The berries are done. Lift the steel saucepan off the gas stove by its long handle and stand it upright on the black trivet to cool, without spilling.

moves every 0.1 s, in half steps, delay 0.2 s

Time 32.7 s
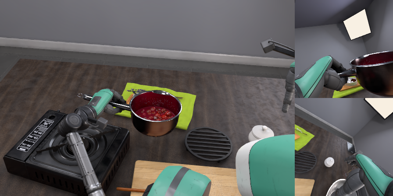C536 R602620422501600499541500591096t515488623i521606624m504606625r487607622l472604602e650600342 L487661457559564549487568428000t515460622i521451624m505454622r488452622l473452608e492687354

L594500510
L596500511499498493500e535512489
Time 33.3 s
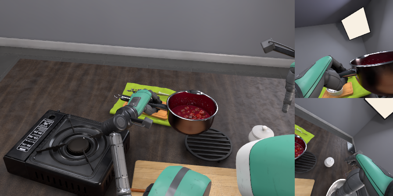C536 R602620422501600499541500591096t515488623i521606624m504606625r487607622l472604602e650600342 L520663463558564551489568427000t515460622i521451624m505454622r488452622l472452609e503691351

L569548506e499506479
L552562504499498493500e490504477
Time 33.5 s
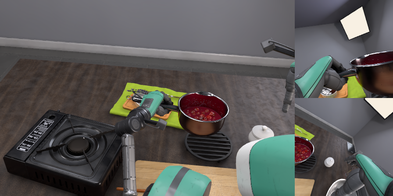C536 R602620422501600499541500591096t515488623i521606624m504606625r487607622l472604602e650600342 L527665464557564551489568427000t515460622i521451624m505454622r488452622l472452609e503692349

L529566501e487504477
L513560497e494504481
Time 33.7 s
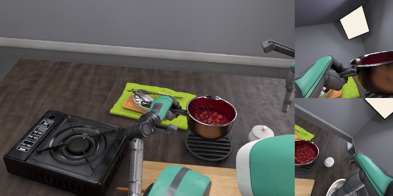C536 R602620422501600499541500591096t515488623i521606624m504606625r487607622l472604602e650600342 L537673466558564551490568427000t515460622i521451624m505454622r488452622l472452609e503692347

L502546496e501504485
L500532496l499502499e501502489
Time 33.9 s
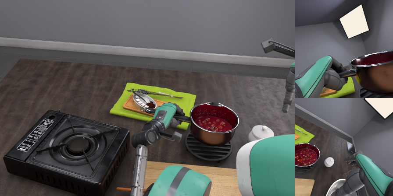C536 R602620422501600499541500591096t515488623i521606624m504606625r487607622l472604602e650600342 L539680467557564552490568427000t515460622i521451624m505454622r488452622l472452609e501693345

L499518497e501500494
L499510497498500495500e502500496
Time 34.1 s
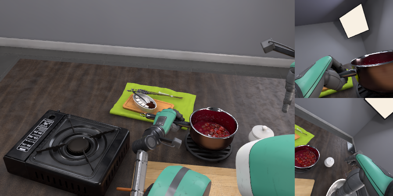C536 R602620422501600499541500591096t515488623i521606624m504606625r487607622l472604602e650600342 L540685467557563552490568427000t515460622i521451624m505454622r488452622l472452609e501693343

Lt508471486e501500498
L497496496
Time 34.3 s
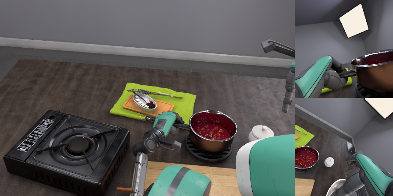C536 R602620422501600499541500591096t515488623i521606624m504606625r487607622l472604602e650600342 L540688467557563552490568427000t515460622i521451624m505454622r488452622l472452608e501693343

hold
hold
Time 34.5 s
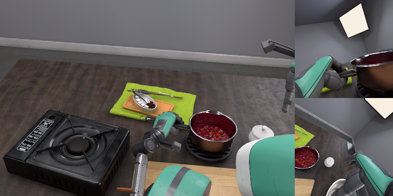C536 R602620422501600499541500591096t515488623i521606624m504606625r487607622l472604602e650599342 L540688467557564552490568427000t515460622i521451624m505454622r488452622l473452608e501693343

hold
hold
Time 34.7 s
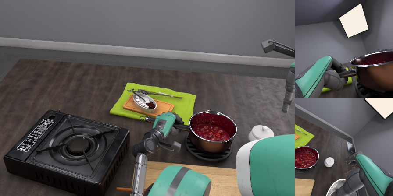C536 R602620422501600499541500591096t515488623i521606624m504606625r487607622l472604602e650600342 L539689467557564552490568427000t515460622i521451624m505454622r488452622l473452608e501693342

L500490496
hold
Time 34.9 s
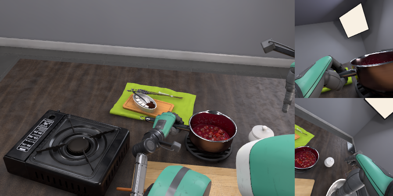C536 R602620422501600499541500591096t515488623i521606624m504606625r487607622l472604602e650600342 L539689467557564552490568427000t515460622i521451624m505454622r488452622l473452608e501693342

L500490496l498501500
hold
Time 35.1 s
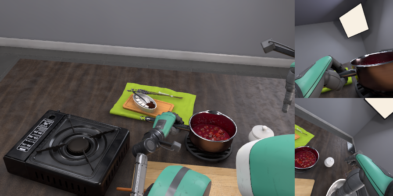C536 R602620422501600499541500591096t515488623i521606624m504606625r487607622l472604602e650600342 L540688466557564552490568427000t515460622i521451624m505454622r488452622l473452608e501693342

hold
Li498515492
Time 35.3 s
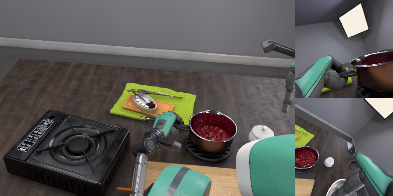C536 R602620422501600499541500591096t515488623i521606624m504606625r487607622l472604602e650600342 L540688466557564552490568427000t515460622i521451624m505454622r488452622l472452608e501693342

L499496497
L499500497
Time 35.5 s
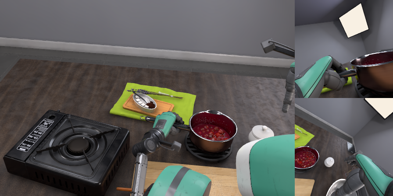C536 R602620422501600499541500591096t515488623i521606624m504606625r487607622l472604602e650600342 L540688466557564552490568427000t515460622i521451624m505454622r488452622l472452609e501693342

L500502496i498515493
L500502496
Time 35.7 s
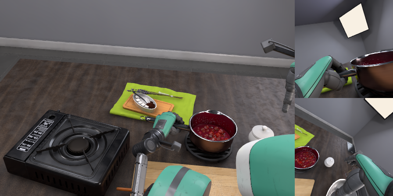C536 R602620422501600499541500591096t515488623i521606624m504606625r487607622l472604602e650600342 L540688466557564552490568427000t515460622i522451624m505454622r488452622l472452609e501693342

L499506497500500500500t504485495i499508497m500501499l499501500
Lt500501500i502502499m500501500l501500500
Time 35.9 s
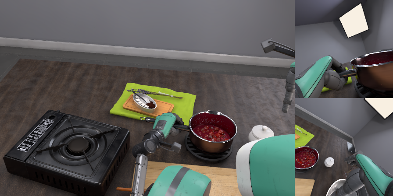C536 R602620422501600499541500591096t515488623i521606624m504606625r487607622l472604602e650600342 L540689466557563552490568427000t515459622i520450624m505454622r488452622l472452609e501693342

Li502501499m500499500r500499500l500499500
Lt500502500i501500499m500498500r500498500
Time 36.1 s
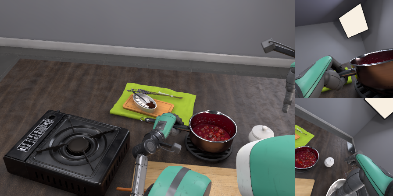C536 R602620422501600500541500591096t515488623i521606624m504606625r487607622l472604602e650599342 L540689466556564552489569428000t515460622i520449625m505453622r488452622l472452609e501693342

Lt500502500i501499500m500497500r500497500l501499499
Lt500503500i501498500m500496500r500496500l501498499
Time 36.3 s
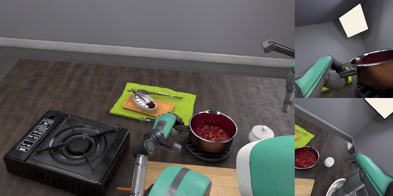C536 R602620422501600500541500591096t515488623i521606624m504606625r487607622l472604602e650599342 L539689466557564552490568428000t515461623i522449624m505453622r488452622l472451609e501693342

Lt500510501i501487501m500487502r500486501l499485501
Lt500516502i501479501m500480503r500483500l499475501
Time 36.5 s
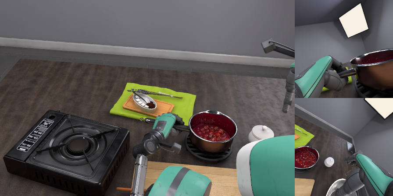C536 R602620422501600500541500591096t515488623i521606624m504606625r487607622l472604602e650600342 L539689466557564552490568428000t515462623i522448624m505452622r488450622l472451608e501693342

Lt500517501i499480500r500480500l500475500
Lt500510501i498489500m499486501r500488499l500488500
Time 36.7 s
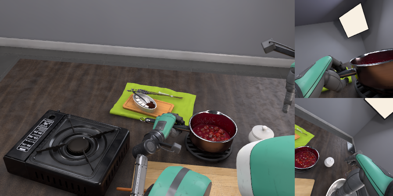C536 R602620422501600500541500591096t515488623i521606624m504606625r487607622l472604602e650600342 L540689466557564552490568428010t515468623i523441625m505444623r488442622l472442609e501693342

Lr500492500l500495500
hold
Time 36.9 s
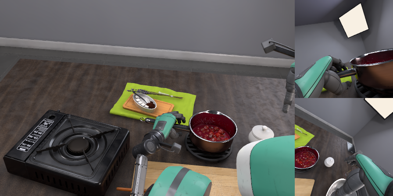C536 R602620422501600500541500591096t515488623i521606624m504606625r487607622l472604602e650600342 L540689466557564552490568428034t515479624i522427625m505432625r488430622l472425609e501693342

hold
hold
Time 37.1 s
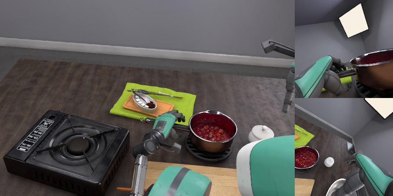C536 R602620422501600500541500591096t515488623i521606624m504606625r487607622l472604602e650600342 L540689466557564552490568428040t515481624i521426625m504427625r488426622l472424609e501693342

L500500496t500504500i500495500m500495500r500495500l501495500
L502492488t500510500i500490500m500490500r500490500l501490500
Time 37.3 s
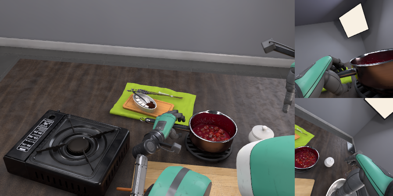C536 R602620422501600500541500591096t515488623i521606624m504606625r487607622l472604602e650600342 L540689466557564552490568428040t515481625i521426625m504426625r488425622l472423609e501693342

L502476474t500511500i500489500m500489500r500489500
L502458456e485502468
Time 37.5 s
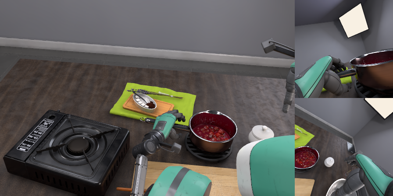C536 R602620422501600500541500591096t515488623i521606624m504606625r487607622l472604602e650600342 L540689465557564552490568427045t515483625i521423625m504423625r488422622l472420609e501693342

L504438444e476500463
L504422439l500499500
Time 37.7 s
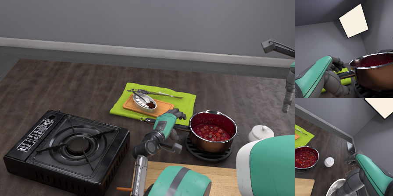C536 R602620422501600500541500591096t515488623i521606624m504606625r487607622l472604602e650600342 L540686462557564552490568427060t515490625i521416625m504416625r488415622l473414609e501693340

L503416445e488500480
L503420459l500499500e478494495
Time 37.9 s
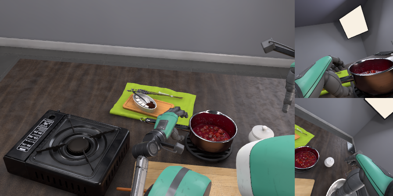C536 R602620422501600500541500591096t515488623i521606624m504606625r487607622l472604602e650600342 L540679456557564552490568427063t515492625i521414625m504414625r488413622l473413609e498694336

L503434472l500499500e479494505
L502454483
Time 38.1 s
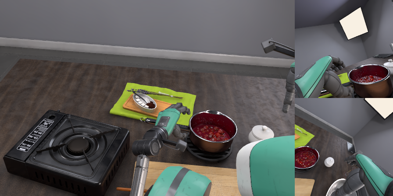C536 R602620422501600500541500591096t515488623i521606624m504606625r487607622l472604602e650600342 L541672451557564552490568427063t515492625i521414625m504414625r488413622l473412609e498694333

L500476491
hold
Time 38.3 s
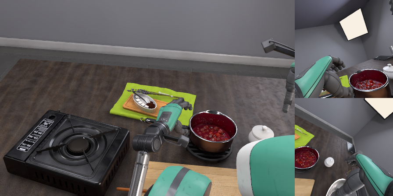C536 R602620422501600500541500591096t515488623i521606624m504606625r487607622l472604602e650599342 L541664448557564552490568427064t515492625i521414625m504414625r488413622l473412609e495693334

L500498500
hold
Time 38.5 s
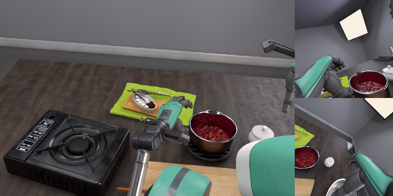C536 R602620422501600500541500591096t515488623i521606624m504606625r487607622l472604602e650600342 L541662447557564552490568427064t515492625i521414625m504414625r488413622l473411609e495693334

hold
hold
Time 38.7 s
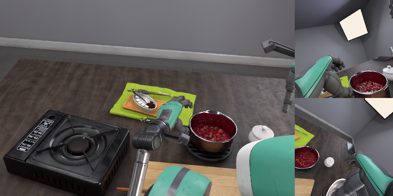C536 R602620422501600500541500591096t515488623i521606624m504606625r487607622l472604602e650600342 L541662447557564552490568427064t515492625i521414625m504414625r488413622l473411609e495693334

hold
L502500501
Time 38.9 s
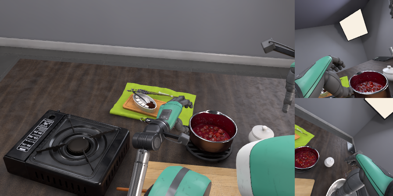C536 R602620422501600500541500591096t515488623i521606624m504606625r487607622l472604602e650600342 L541662447557564552490568427064t515492625i521414625m504414625r488413622l473411609e495693334

hold
hold
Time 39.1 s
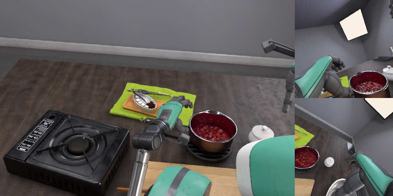C536 R602620422501600500541500591096t515488623i521606624m504606625r487607622l472604602e650600342 L541662447557564552490568427064t515492625i521414625m504414625r488413622l473411609e495693334

L500500500
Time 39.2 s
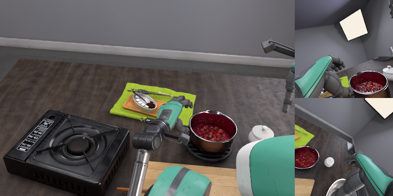C536 R602620422501600500541500591096t515488623i521606624m504606625r487607622l472604602e650600342 L541662447557564552490568427064t515492625i521414625m504414625r488413622l473411609e495693334

hold
hold
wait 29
done
